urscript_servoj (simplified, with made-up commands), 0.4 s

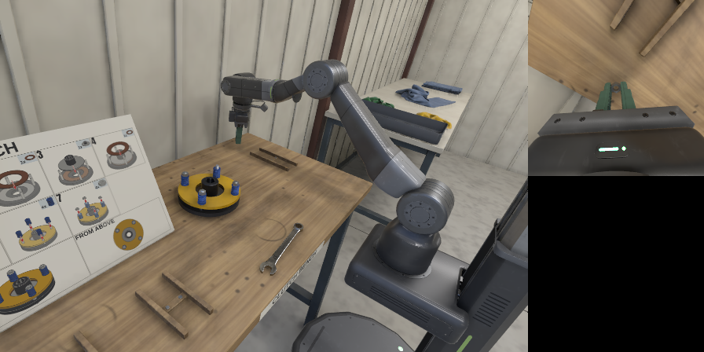R joints 3 63 36 0 81 -45, 768 -100 39, 0 0 -100, -68 74 0, 16. Torso joints 411. Base. Camera 71 816 536, 45 -75 -49, -81 -57 13
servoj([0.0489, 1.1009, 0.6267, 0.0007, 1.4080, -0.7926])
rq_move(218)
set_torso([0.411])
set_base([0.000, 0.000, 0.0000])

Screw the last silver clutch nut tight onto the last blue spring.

servoj([-0.0861, 0.9414, 0.8689, -0.0019, 1.3322, -1.4932])
rq_move(254)
set_base([0.000, 0.000, -0.0001])
